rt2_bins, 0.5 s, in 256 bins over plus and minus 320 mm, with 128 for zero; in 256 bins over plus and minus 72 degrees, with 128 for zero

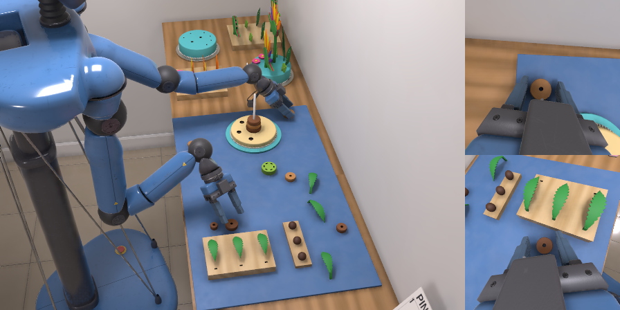R 382 -356 889, 18 -64 -74, -96 -27 0, 53. L 817 68 858, 61 -28 -74, -41 -91 0, 57. Base. Camera -82 -1389 2193, 30 67 -68, 91 -41 0

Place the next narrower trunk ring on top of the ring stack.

0 128 128 128 128 128 128 111 128 128 124 128 128 128 121 128 128 128
